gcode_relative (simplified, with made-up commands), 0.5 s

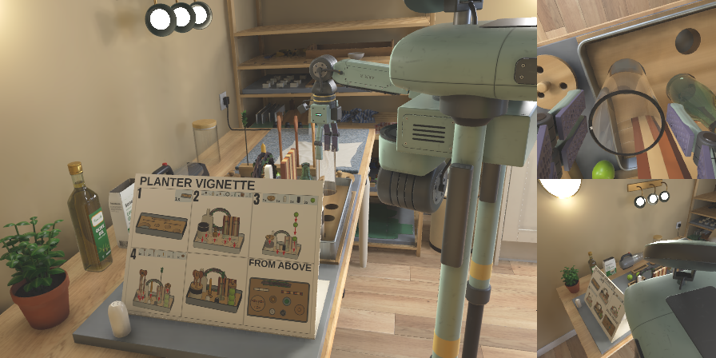R 593 -307 191, 0 0 -100, -8 100 0, 76. Base. Camera -44 840 625, 56 -74 -37, -81 -58 -7

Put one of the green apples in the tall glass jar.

G91 G1 X10.5 Y8.7 Z57.5 A0.2 B0.3 C0.5 S71.8
